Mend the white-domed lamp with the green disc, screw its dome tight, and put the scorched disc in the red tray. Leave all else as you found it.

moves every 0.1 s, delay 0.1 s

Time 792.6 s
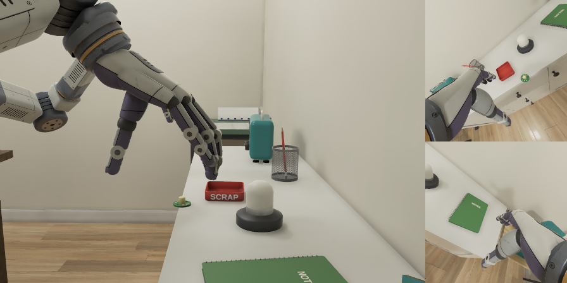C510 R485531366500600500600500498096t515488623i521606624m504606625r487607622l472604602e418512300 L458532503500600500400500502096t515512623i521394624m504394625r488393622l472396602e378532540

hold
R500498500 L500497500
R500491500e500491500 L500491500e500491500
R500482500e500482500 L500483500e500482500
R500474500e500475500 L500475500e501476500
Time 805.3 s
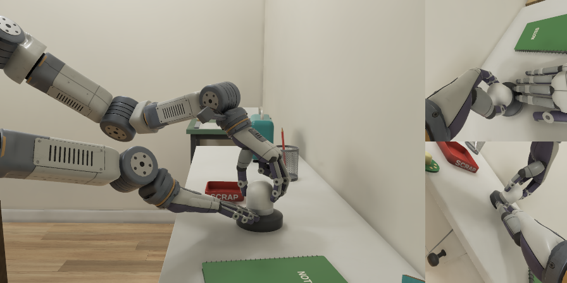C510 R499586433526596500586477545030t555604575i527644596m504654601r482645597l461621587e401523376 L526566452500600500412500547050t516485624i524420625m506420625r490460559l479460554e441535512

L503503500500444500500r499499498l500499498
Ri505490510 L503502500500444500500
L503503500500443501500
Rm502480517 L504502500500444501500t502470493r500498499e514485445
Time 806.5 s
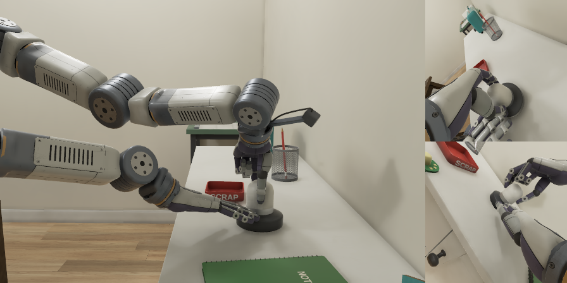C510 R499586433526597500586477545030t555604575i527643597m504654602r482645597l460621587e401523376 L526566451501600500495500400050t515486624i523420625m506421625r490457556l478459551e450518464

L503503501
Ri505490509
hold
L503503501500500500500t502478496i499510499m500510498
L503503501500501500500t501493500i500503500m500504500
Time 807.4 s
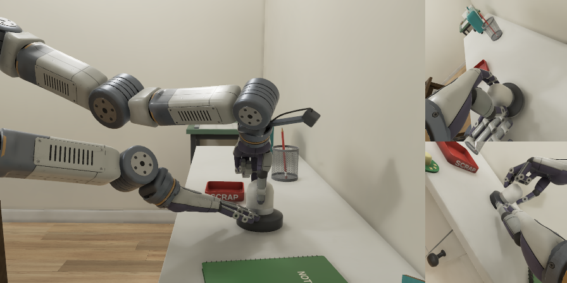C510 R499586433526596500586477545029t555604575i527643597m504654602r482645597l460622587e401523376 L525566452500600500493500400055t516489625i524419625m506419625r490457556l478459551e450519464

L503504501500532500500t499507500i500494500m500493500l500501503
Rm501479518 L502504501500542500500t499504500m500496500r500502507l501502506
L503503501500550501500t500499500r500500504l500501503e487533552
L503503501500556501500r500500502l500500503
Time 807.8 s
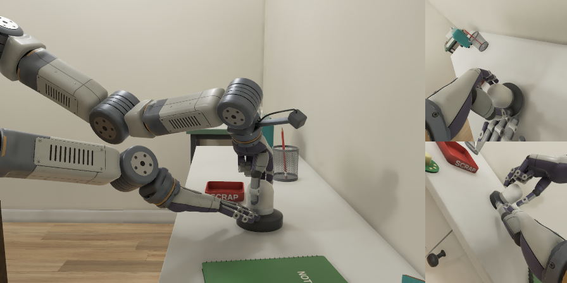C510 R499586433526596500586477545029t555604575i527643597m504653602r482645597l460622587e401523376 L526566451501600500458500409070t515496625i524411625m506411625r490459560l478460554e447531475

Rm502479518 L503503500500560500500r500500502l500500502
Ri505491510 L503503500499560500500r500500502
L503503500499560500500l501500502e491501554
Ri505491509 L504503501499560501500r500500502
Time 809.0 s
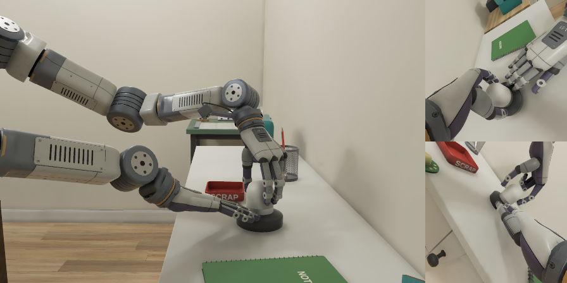C510 R499586433526596500586477545029t555604575i527643598m504653602r482645597l460622587e401523376 L525566452500600501462499593068t515495625i524411625m506411626r490460566l479461559e447527510

L504503500500537500500
Rm502480518 L503502501500530500500
Ri505491509 L503502500500517501500
L503503501
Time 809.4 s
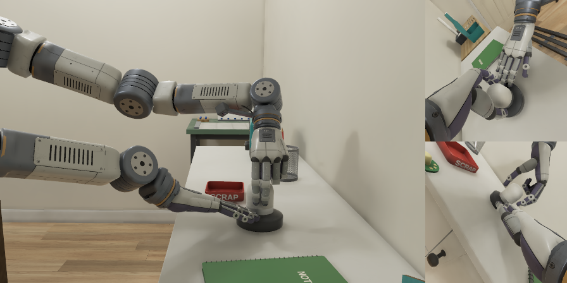C510 R499586433526596500586477545030t555604575i527643597m504654602r482645597l460622587e401523376 L526566451501600500513500599068t515495625i524411625m506411626r490460566l479461559e455515495

Rm502480517
Ri504491509m502481517
Rm502480517
Rm502479518
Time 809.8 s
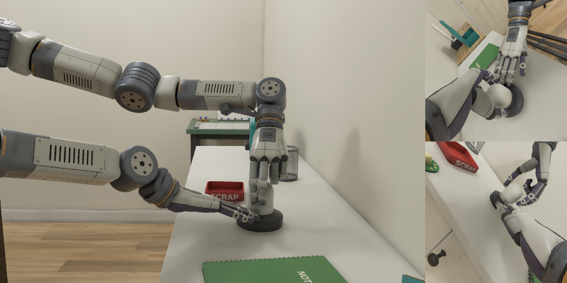C510 R499586433526596500586477545030t555604575i527643597m504654602r482645597l460622587e401523376 L525566451500600500518500598068t515495625i524411625m506411626r490460566l479461559e456513492

L503504500
L503505500
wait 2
L504503500500500500500
hold
Lt500496500i500505500m500505500
L503503500500499500500t500489500i500512500m500512500
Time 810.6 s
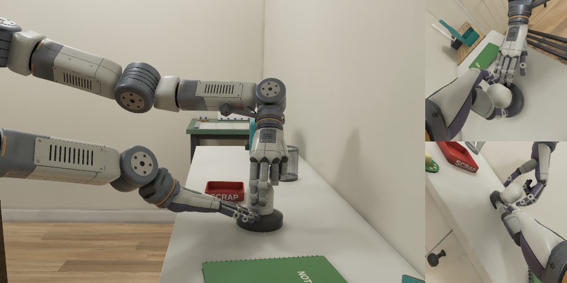C510 R499586433526596500586477545030t555604575i527643597m504654602r482645597l460622587e401523376 L526566451500600500518500598068t515495625i524411625m506411626r490460566l479461559e456513492

L503503500500497501500t500489500i500512500m500512500
L504503501500494501500t500490500i500506500m500506500
Rm502478518 L504504501499490501500t500499500i500501500
L504504501500478500500t501491499i499504499m500504498r500500498l500500499
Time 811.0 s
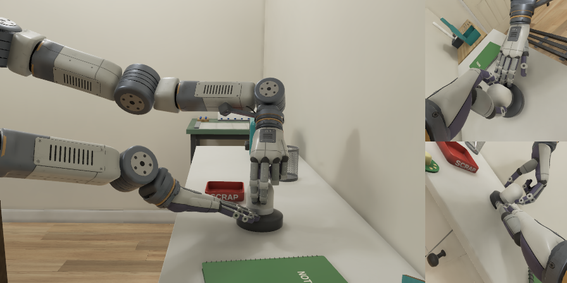C510 R499586433526596500586477545030t555604575i527643597m504654602r482645597l460622587e401523376 L526566451500600500515500599053t515489625i524421626m506421626r490460566l479461559e456514493

L503504501500466500500t501484498i499508499m500509498r500500497l500500497
Ri504492509 L503503501500457500500t501480497i499510499m500510498
L503503501499452500500t501479497i499511499m500511498r500500497
L503503500499448500500i499512499m500512498r500500497l501499498
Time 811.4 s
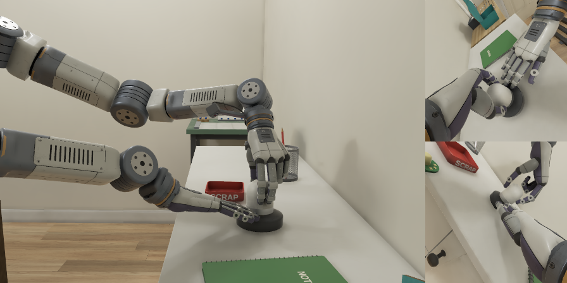C510 R499586433526596500586477545030t555604575i527643597m504653602r482645597l460622586e401523376 L526566451500600501475499597051t515487624i524421625m506421625r490460564l479461557e449525506

Ri503490510m502479518 L503503500499447500500m500512497l501499498
Ri503489511 L503503500499447501500r500500497l501499498e487517504
Ri503489510 L503503500499444501500l500500498
L503503500500442501500r500499497l500500498
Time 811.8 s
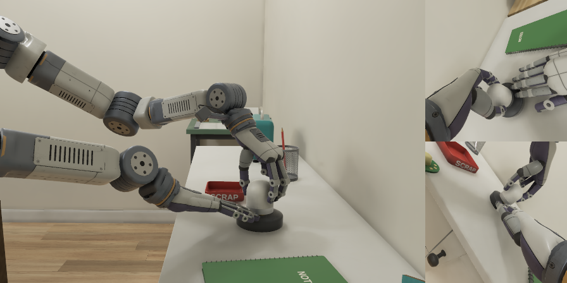C510 R499586433526596500586476545029t555604575i527643598m504653602r482645597l460622586e401523376 L526566451500600500419500558051t515487624i525422626m507421626r490460561l479460555e442532514

Ri504490509 L503503500500441500500
Ri504492507 L503503500500440500500t503479497i498511498m499512497r500499498l500499498
Ri504493507 L503503500500440501500
L503503500500440501500
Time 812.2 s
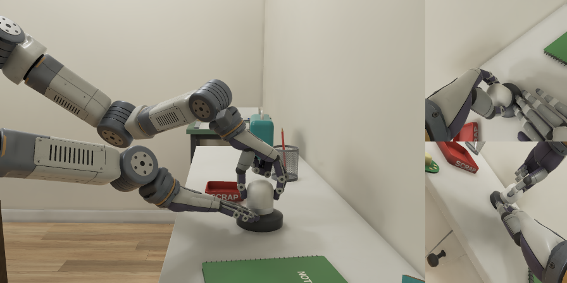C510 R499586433526596500586476545029t555604575i526643597m504653602r482645597l460622586e401523376 L526566451501600499400501494050t514487624i525422626m507421625r490459558l479460553e442537503

L503503500501440501500r499499499l500499499
L502503499501441501500
L502502499501448502500
Rm503479519 L502502499500456502500r500498499
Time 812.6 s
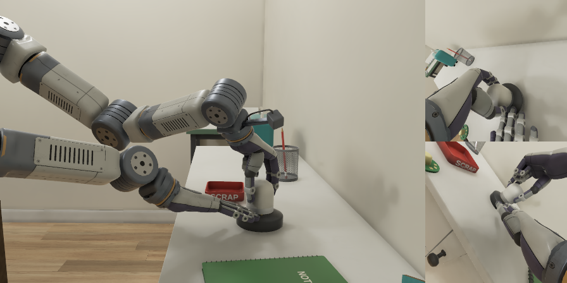C510 R499586433526597500586477545030t555604575i527644597m504654602r482645597l460622586e401523376 L526566452501600499442500418050t515488625i524422625m506422625r490458557l478458551e446533481

L503503499500461501500
L502503499501471501500
Ri504492508m503479518 L502503499501485501500
Rm503478519 L502503499
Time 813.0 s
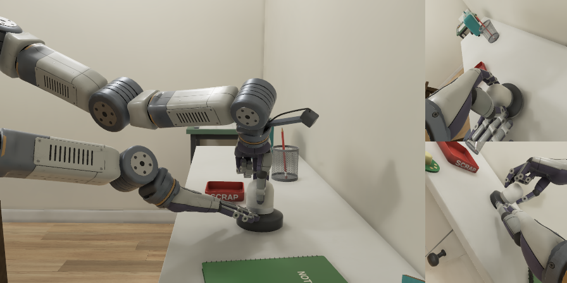C510 R499586433526596500586477545030t555604575i527644596m504654601r482645597l460622586e401523376 L526566452501600500488500401050t514488624i524422625m506422625r490457556l478458551e450519464

L502503499
Rm504479518
Lt502484498i499508499m500508498
L503503499500501501500t500495500i500503500m500503500
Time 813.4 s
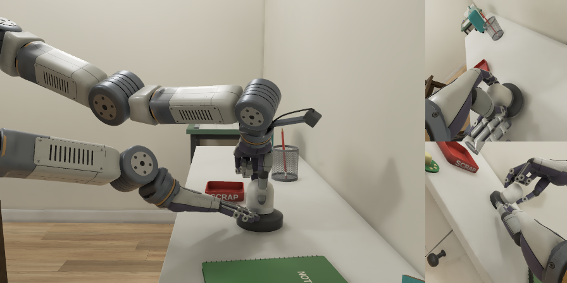C510 R499586433526596500586476545030t555604575i527643597m504654602r482645597l460623586e401523376 L526566452501600500495500400050t515488625i524422625m506422625r490457556l478458551e451517463

L503503499500502501500t500501500i500499500m500499500
Ri504492508 L503503499500504501500t500504500i500497500m500497500
L503503499500506501500t500505500i500496500m500496500
L503503500500518501500t499508500i500491500m500491500r500502504l501502503e496523522
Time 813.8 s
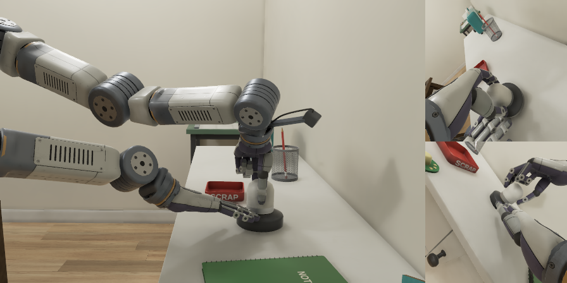C510 R499586433526596500586477545030t555604575i527643597m504654602r482645597l460623586e401523376 L526566451501600500492500400056t516490625i524419626m506419626r490457556l478458551e450518464

L503503501500531501500t499505500i499491500m501491500r500501503l500501503
Rl500501498 L502504502500541501500t500502500i499495500m501495500r500502507l501502506
L503503501500548500500r500501504l500501503
Rm503478518 L503503500500555500500i500501500m500501500
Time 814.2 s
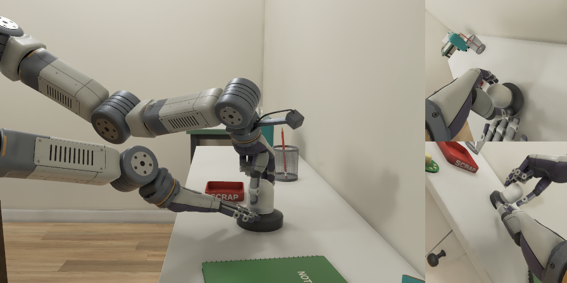C510 R499586433526596500586477545030t555604575i527643597m505654602r482645597l460622586e401523376 L526565451500600500452500412070t515495625i523410626m507410626r490459561l479460555e448529475

L503503500500559500500r500500502l500501503
Ri503492508 L503503501499560501500r500500502e489510559
L503502501499559501500i500501500r500500502
L503502501499559501500r500500502
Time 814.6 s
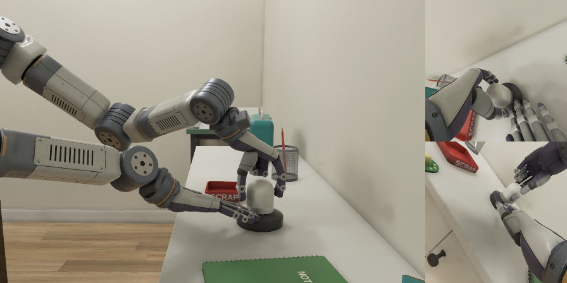C510 R499586433526596500586477545030t555604575i527643597m505653602r482645597l461622587e401523376 L526566451500600501404500473069t515495625i523411626m506411626r490459564l478461559e443538496

L504502500499560500500
L504502501499559500500r500501501
L504502501499557500500
L505501501498553501500e512478507
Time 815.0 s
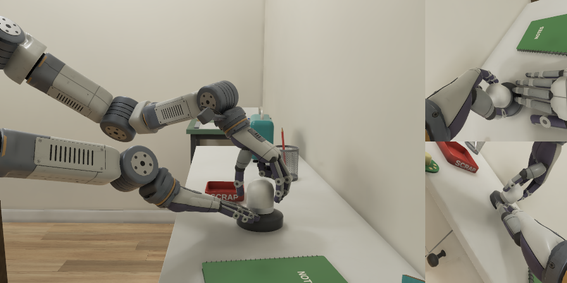C510 R499586433526597500586477545030t555604575i527643597m504653602r482645597l461622587e401523376 L525566451500600501409499542068t515495625i523412626m506411626r490459565l478461559e442534512

L505502501498552501500
Ri503492508 L506501501499553501500
L505502500499550501500
L504501499499543500500
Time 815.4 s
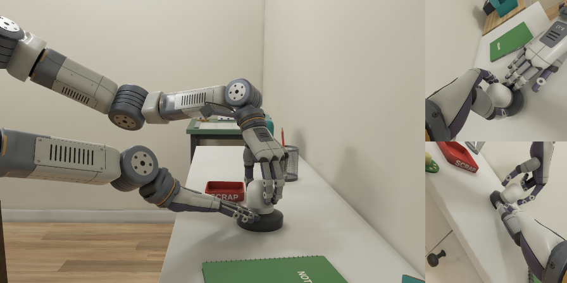C510 R499586433526597500586477545030t555604575i527643597m504653602r482645597l461622587e401523376 L526566452500600501467499594068t515495625i523412626m506411626r490460566l478461559e447527511

L503503500499536500500
L503503500500531500500
L503502500500521500500
hold
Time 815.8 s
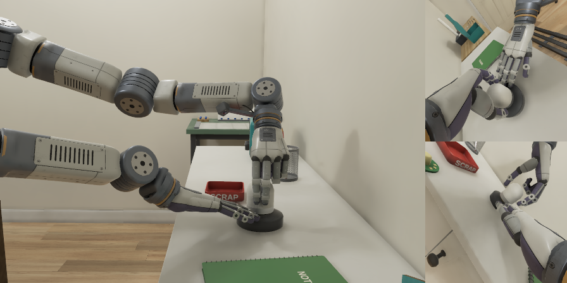C510 R499586433526596500586477545030t555604575i527643597m504653602r482645597l461622587e401523376 L526565451500600499513501599068t515495625i523412626m506411626r490460566l478461559e455516496

Ri502492508
hold
Rm503478519
L503504500501499501500t500489500i500511500m500512500
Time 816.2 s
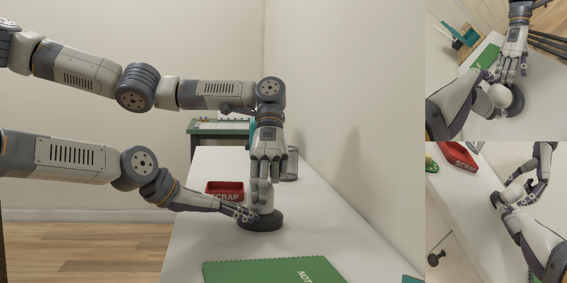C510 R499586433526596500586477545030t555604575i527643597m504653602r482645597l461622587e401523376 L526565451501600500518500598068t515495625i523412626m506411626r490460566l478461559e456513493

L503504501501498501500
L503503501500495501500t500490500i500511500m500512500
L503503501500492501500t500503500i500501500m500502500
L504503501500484500500t501494499i500503499m500504498
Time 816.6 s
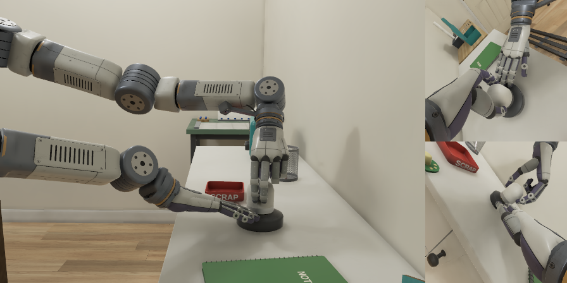C510 R499586433526597500586477545030t555604575i527643597m504654602r482645597l461622587e401523376 L526565451500600500515500599053t515489625i524421626m506420626r490460566l478461559e456514494

L504503502500471500500t501486499i499507499m500507498r500500497l501499498
L503503502500461500500t502478497i499509499m500510497
L502503501499454500500i499510499r500500497l501499497
Ri503492509 L502503501499450500500t502480497i499512498m499513497r500500497
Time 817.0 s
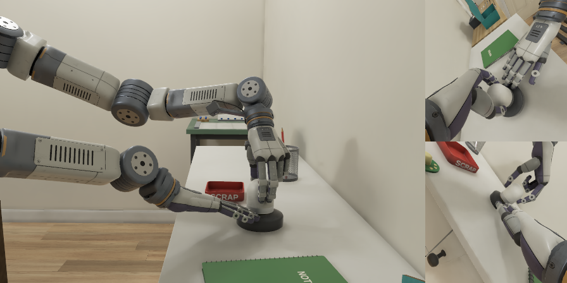C510 R499586433526597500586477545030t555604575i527643597m504654601r482645597l461622587e401523376 L526565451500600501481499598051t515487625i524421625m507421626r490460564l479460558e450523505

L502503501499446500500r500500497l500500498
L502503501499445500500i499513498r500500497l500500498e485518511
L502503500499445500500r500500497l500500498
Ri503491509m504477519 L503503500500443500500
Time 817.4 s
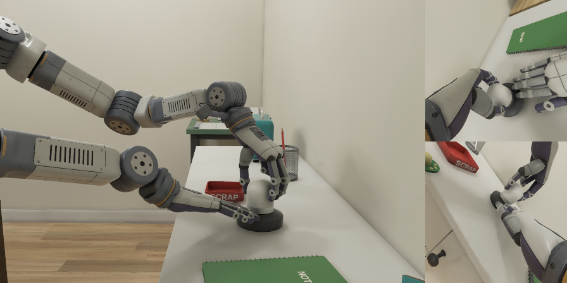C510 R499586433526596500586477545030t555604575i527644597m504654602r482645597l461622587e401523376 L526565451500600500417500556051t514486624i524421625m506421626r490460560l479460555e443530515

L503503500500441500500m500513497r500499498l500499498
L503503500500440500500
L502503500500440500500
Ri503492508 L502502500500440501500r499499499l500499498
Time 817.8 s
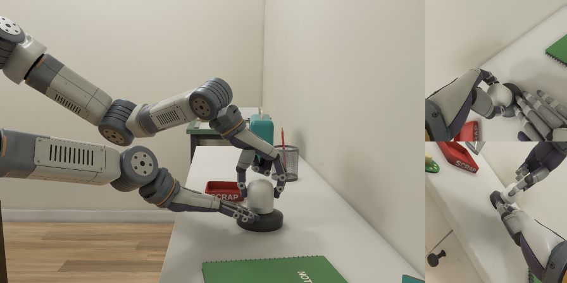C510 R499586433526596500586476545030t555604575i527643597m504653602r482645597l461622587e401523376 L526565452500600499402500482051t515487624i524421625m506421626r490459558l478459552e442536506

L502503500501440501500e513489442
Ri503492507 L503503500501440501500
Ri503493507 L502502499502444501500m500512497r500499499
Ri503492507 L502502499501451501500
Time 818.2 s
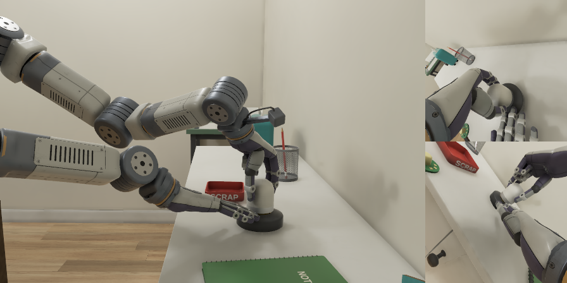C510 R499586433526596500586477545030t555604575i527643597m504653602r482645597l461622587e401523376 L526565452501600499436499423051t515488624i524422625m506422625r490459557l478458551e446533485

L503502499501458501500
L502503499501466501500
L502502499501480501500
hold
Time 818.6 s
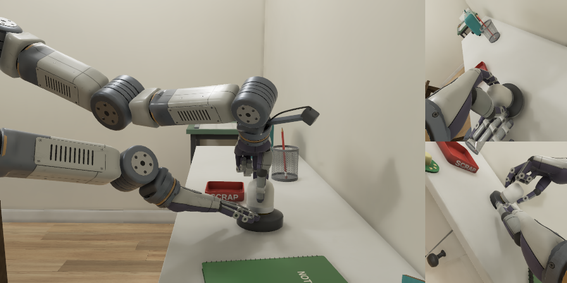C510 R499586433526596500586477545029t555604575i527643597m504653602r482645597l461622587e401523377 L526565452501600499489499401051t514488624i524422625m506422625r490458556l478458551e450520466

Ri503493508
L502503499t503479497i498511499r500499499
Lt503481498i498510499m500510498
Ri503492508 L502503499500501501500t501491499i499505499m500505499
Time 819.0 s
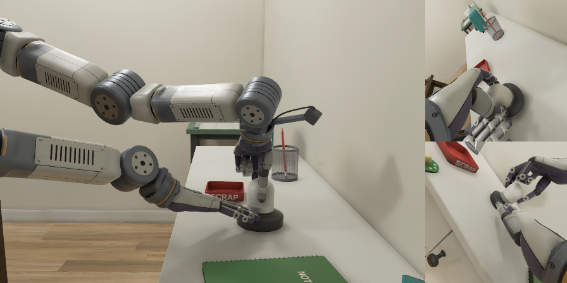C510 R499586433526596500586477545030t555604575i527644597m504653602r482645597l461622587e401523376 L526565452501600500496500400051t515488624i524422625m506422625r490458556l478458551e451517464

Rm504477519 L502503499500503501500t499501500i501500500m500499500r500501500
L502503499500504501500t499503500i501498500m500498500
L503503499500504500500t499505500i500496500m500496500
L504503500500514500500t499509500i500492500m500491500r500501504l500500502
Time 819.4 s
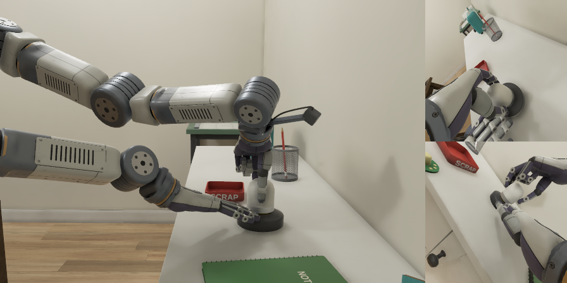C510 R499586433526596500586477545030t555604575i527643597m504653602r482645597l461622587e401523377 L526565452501600500493500400054t516489625i524419626m506419626r490458556l478458551e451518465

L504503501500528500500t500505500i499491500m500491500l500501503
L502504502501539501500i500494500m500493499r500501507l501502506e490537543
L502503501500548501500i500499500m500499500l500501503e489532552
L502503500500555501500m500501500r500500503l501502504
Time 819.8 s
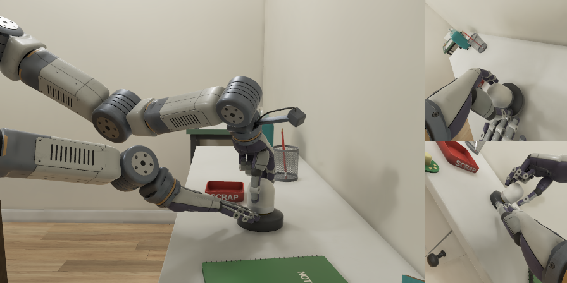C510 R499586433526597500586477545030t555604575i527643597m504653602r482645597l461622587e401523377 L526565452501600500455500411070t515495625i524410626m506410625r490459561l478460555e448528475

L503503500500558500500m500502500r500500502l501501503
L503503501500560500500r500500502
L503503501499560500500r500500502l500500502
L503502501499559501500r500500502e493495550
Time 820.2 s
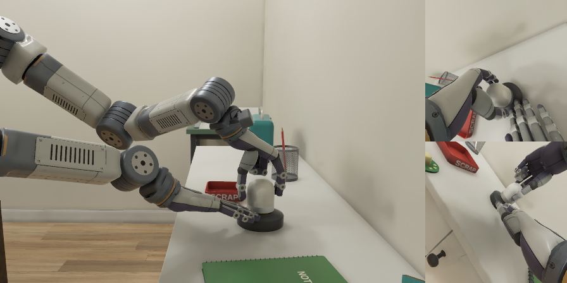C510 R499586433526597500586477545030t555604575i527643597m504653602r482645597l461622587e401523377 L526565451500600501409500460069t515495625i524411626m506411625r490460564l479461558e444536496

L504502500499560501500l500500501
L504502500499559500500
Ri502492508 L504502501498557500500
L505502501498554500500e510480508
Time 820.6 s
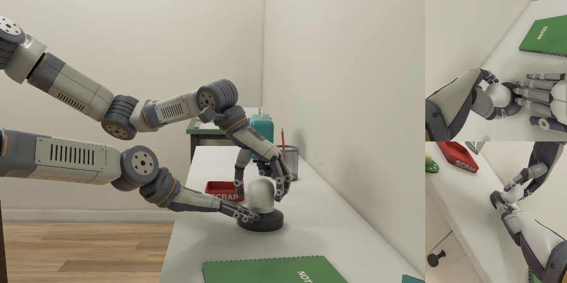C510 R499586433526597500586477545030t555604575i527643597m504653602r482645597l461622587e401523377 L525565451500600501411499546069t515495625i524411626m506411625r490460566l479461559e442533513

Rm504477520 L506501501498553501500
L505502501499552501500
L504502500499549501500
Rm504477519 L504502500499542500500
